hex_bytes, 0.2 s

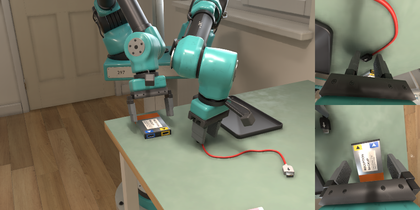R -32 424 938, 11 93 -35, -95 -1 -31, 94. L 105 438 842, -14 98 16, -75 0 -66, 38. Camera 465, -2 39 92, 100 4 0

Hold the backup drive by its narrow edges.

7ED80F8AA7F981A7FB0007FE82C7FE884832A5D993
